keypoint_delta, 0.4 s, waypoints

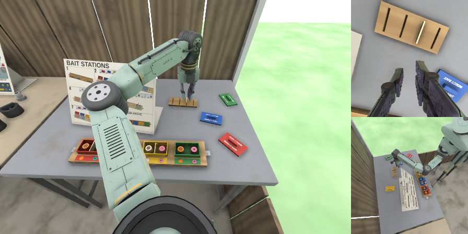R 55 419 550, 1 100 -1, 97 0 23, 20. Base. Camera 523, 0 72 70, 100 0 0

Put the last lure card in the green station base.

R508524565500501518501501491 B500500500
